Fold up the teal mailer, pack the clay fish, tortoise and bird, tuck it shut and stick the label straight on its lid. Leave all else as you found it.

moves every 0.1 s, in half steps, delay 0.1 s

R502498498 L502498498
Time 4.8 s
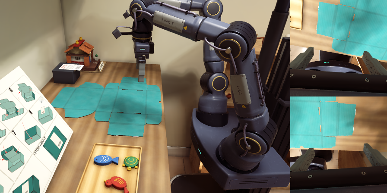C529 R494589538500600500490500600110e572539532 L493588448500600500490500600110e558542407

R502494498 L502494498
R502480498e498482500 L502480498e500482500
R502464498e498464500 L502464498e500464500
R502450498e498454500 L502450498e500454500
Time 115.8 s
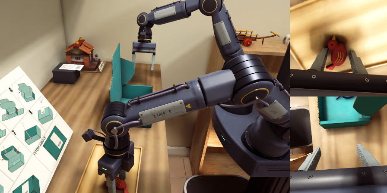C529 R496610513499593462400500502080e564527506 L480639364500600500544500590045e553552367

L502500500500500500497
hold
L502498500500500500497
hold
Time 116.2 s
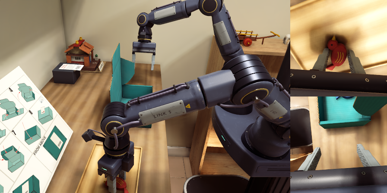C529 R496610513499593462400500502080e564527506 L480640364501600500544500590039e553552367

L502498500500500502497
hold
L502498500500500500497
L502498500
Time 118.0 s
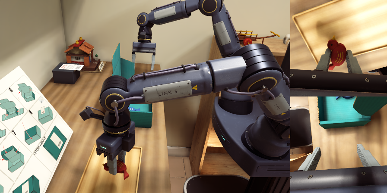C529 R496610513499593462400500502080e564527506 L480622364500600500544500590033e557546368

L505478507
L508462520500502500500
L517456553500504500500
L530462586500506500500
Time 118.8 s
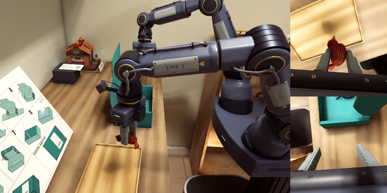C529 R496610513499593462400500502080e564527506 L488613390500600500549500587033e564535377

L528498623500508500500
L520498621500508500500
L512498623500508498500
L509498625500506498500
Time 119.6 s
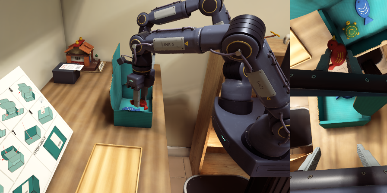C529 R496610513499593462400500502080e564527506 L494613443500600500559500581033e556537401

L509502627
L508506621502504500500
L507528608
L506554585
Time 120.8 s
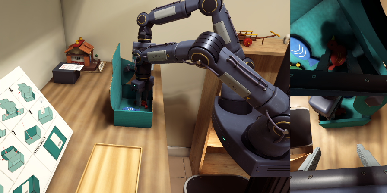C529 R496610513499593462400500502080e564527506 L496640480500600500562500579033e545554425

hold
L502498498500500500512
hold
hold
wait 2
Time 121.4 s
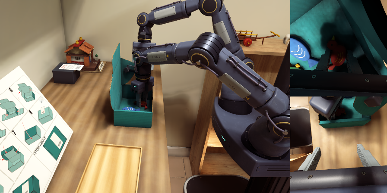C529 R496610513499593462400500502080e564527506 L496640480501600500562500579045e545555425

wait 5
L503500497
hold
hold
hold
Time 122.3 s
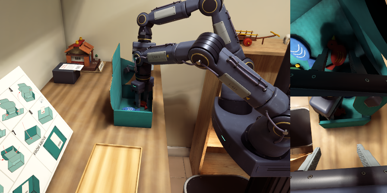C529 R496610513499593462400500502080e564527506 L496640480500600500562500579045e545554424

R498508483500500500503 L502482498
R490518463500500500508 L502460498
R482528441 L500426498
R479536430498502500504 L501402494500500500460
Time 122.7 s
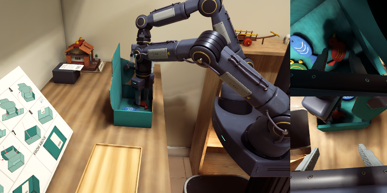C529 R493613507499593462400500502088e562529504 L496632479501600500562500579045e547552424

R479540430e473518465 L502388480502496500460
R484538443e474518468 L502400455506490499460
R493532466e480516479 L498430414513482499462
R499526487 L496468380516476500500
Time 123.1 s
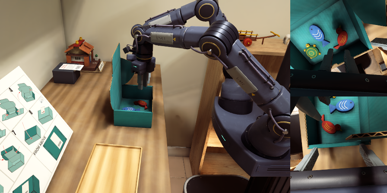C529 R490621495499592461400500503092e558531498 L496613473500600504558497582017e551544419

R500520498 L496484362521470498500
R502524500 L496492362521470496500
R502524500 L491494357521470496500
L483494361521470498500
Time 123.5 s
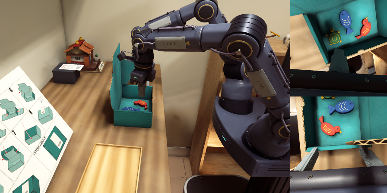C529 R490622495498592460400500503092e557532498 L495610444499598518539483591000e558535395

L466492376521470498500
R502524500 L444492390519470498500
L412496427519470496500
L384500468519472498500
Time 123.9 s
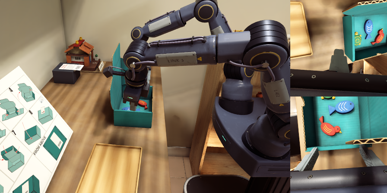C529 R490622495498592460400499503092e556533498 L483609418494594534516467593000e560538377

L379502508513482499500
L392502534506490499500
L437502556
L479500559500498502500
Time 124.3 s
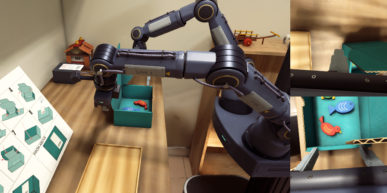C529 R490622495498592460400500503092e557532498 L462610422492591540506461592000e544554386

L514496540499500506500
L536496514500500510500
L556496504500500516500e566432451
L570494507501500525500
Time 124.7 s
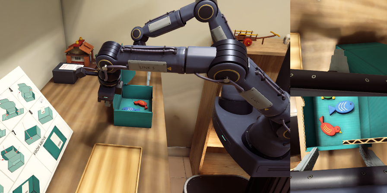C529 R490622495498592460400500503092e557532498 L468609427485591539509462592000e551545383

L570492526500500529500
L565492547501500531500
L546492570501502533500
L522492578501502533500
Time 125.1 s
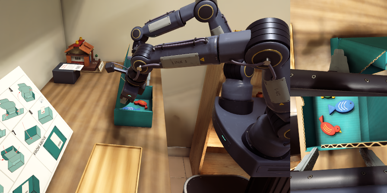C529 R490622495499592460400500502092e556533499 L480608435464585539517464592000e567532379

L491494580501502531500
L464496572502502527500
L453498555502502519500
L453498535500500508500
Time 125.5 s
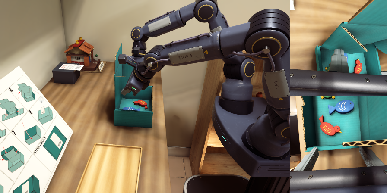C529 R490622495499592460400500503092e556532498 L475607449449576541525468591000e565531387

L467498519
hold
L496500501
L498500500
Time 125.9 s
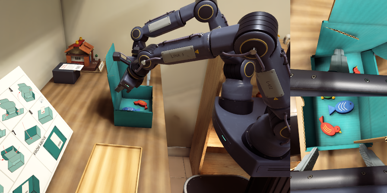C529 R489622495499592460400500503092e556533498 L471607451448576540525468591000e562533389

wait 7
L502500500
L516498500
L535496498
L557486500500500502500
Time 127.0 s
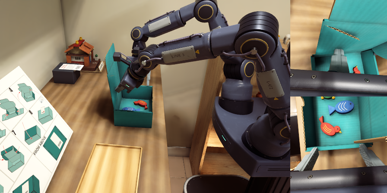C529 R489622495499592460400500503092e556532498 L473607451448575540525468591000e565531389

L571472503497502503500
L567450513484510509500
L551432517466520517540
L528420522447532527540
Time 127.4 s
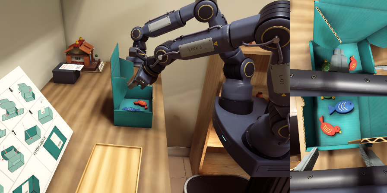C529 R489622495499592460400500503092e556533498 L486599452446576537531477592000e578523390

L506414520433538534540
L482412518426540537540
L466416517428540537534
L454418514428542537500
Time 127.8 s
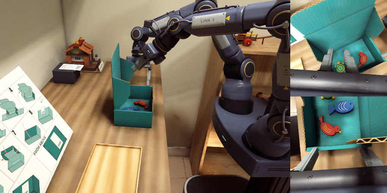C529 R489622495499592460400500503092e556533498 L486581456435574516554530578038e582520399

L452418514426542539500
L448420513426542539500
L446426515428542537500
L438450513442534532500
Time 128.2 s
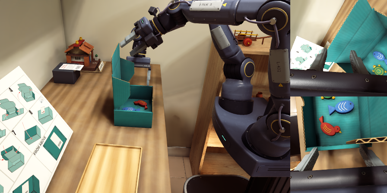C529 R489622495499592460400500503092e556533498 L475564459419559503557577530050e579521406

L428478511458526525500
L433504506477514513500
L451518501
L473516500500500502500
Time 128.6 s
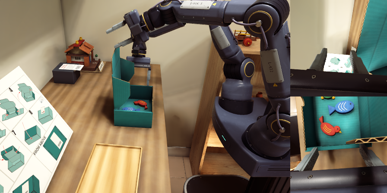C529 R489622495499592460400500503092e556532498 L462560461412547502547588498050e572525411

hold
hold
hold
L500500500
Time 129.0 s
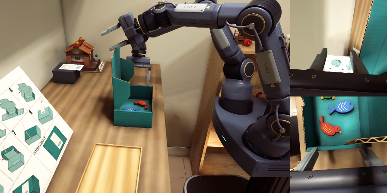C529 R489622495499592460400500503092e556533498 L459562461411546502546589499050e572526411

hold
L500502500
L502506500
L506512501
L515514499
L523514497
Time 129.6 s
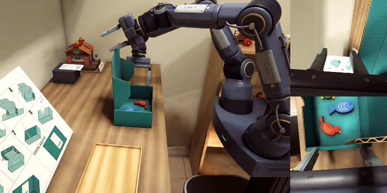C529 R489622495499591460400500503092e556532498 L460564462411546502546589499050e572525411

L533516497
L542520497
L550526497
L550532497
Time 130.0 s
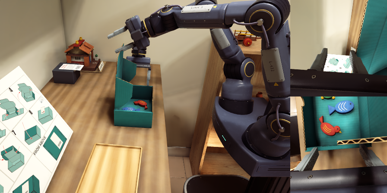C529 R489622495498592460400500503092e556533498 L468564461411545502545589499048e579522409

L546538498499500494500
L531544497499500487504
L507548497499500475500
L488546497499500467500
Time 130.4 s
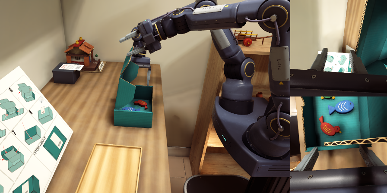C529 R489622495498592460400500503092e556533498 L477569461414551502551586498049e581521407

L488538499498500463500
L494534501498500461500
L496540501499500459500
L496548501499500457500
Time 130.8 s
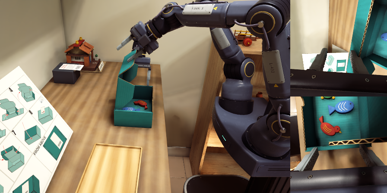C529 R489622495498592460400499503092e556533498 L475575461430571502571570498051e572525407

L492546500499500459500
L494540501499500459500
L500540500499500459500
L506540499498500461496
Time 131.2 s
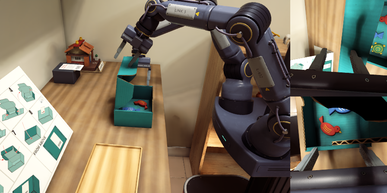C529 R489622495498592460400500503092e556533498 L475582461451587501587549498052e563531410

L513536499499500467500
L523536499499500477491
L539534498498500498500
L552532497499500514497
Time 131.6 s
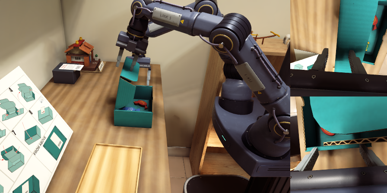C529 R489622495499591460400500503092e556532498 L478589461473596501596527497043e557536412

L558536498502500521500
L556542498502500521500e549460464
L550546497500500518500
L546552498501500515500
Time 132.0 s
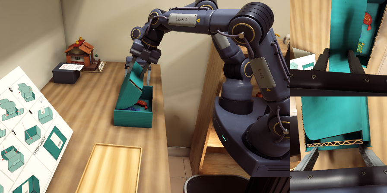C529 R489622495499592460400500503092e556533498 L490596461459591501591541498041e568527405

L537558498500500510500
L529564498500500510504
L521566498500500508500
L517562498501500506506
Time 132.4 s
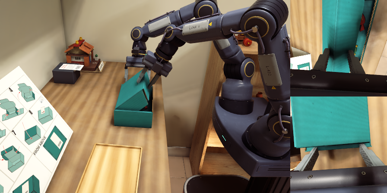C529 R489622495499592460400500503092e556533498 L497606460452588501588548498041e572525405

L511552498
L511536498498500498509
L513520499498500489500
L521510498500500484510
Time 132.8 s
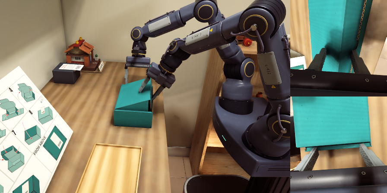C529 R489622495499592460400500503092e556533498 L500616460450587501587550498056e572525408

L525508499500500480500
L525510499499500477500
L518522500499500477500
L514530501498500479500
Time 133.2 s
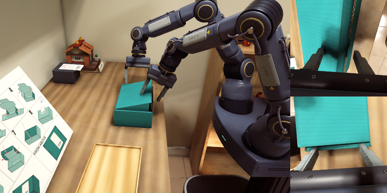C529 R489622495498592460400500503092e556532498 L504618460462593501593538498067e569527406

L506530499499500485500
L504524499500500490500
L502518498
L500512500
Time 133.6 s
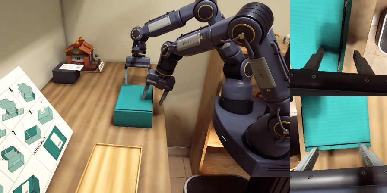C529 R489622495499592460400500503092e556532498 L506625460474596501596526497067e564530406

hold
hold
R504514501 L500494500
R505502507504500501460 L498482500500500498460
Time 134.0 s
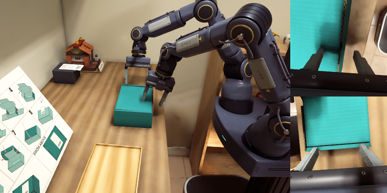C529 R489622495499592460400500503092e556532498 L506625460473596500596527497066e564530406

R510480519504500511460 L489466502507502495460
R516452530503500525460 L478460505516502493460
R526428541502500546460 L461460512527504490500
R532430548502500556460e626438562 L445466517536504485500
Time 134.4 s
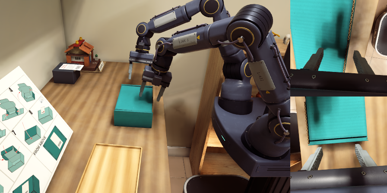C529 R491616500487591461401487503065e563528501 L502619461477597508597523498062e564530403

R530446539502500548468e608458559 L437470517541506480460
R519468525501500531500 L433470516543506481460
R507486508501500513500 L433470514543506481500
R503496503501500504500 L437472515543504483500
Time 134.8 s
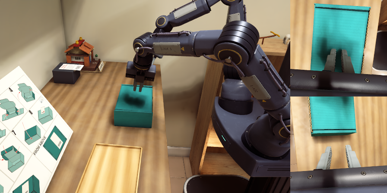C529 R496606507460583462409458503026e586518514 L487611465493591541600508499000e551543393

L450478512534504487500
L465482509524502491500
R502498498 L483490504513502495500
hold
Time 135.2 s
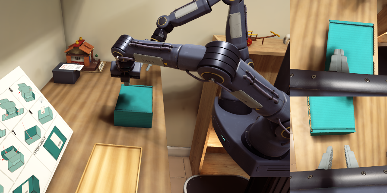C529 R496606507460583462410458503026e586518514 L478607467501582557600500497000e544553391

hold
L502498500
hold
hold
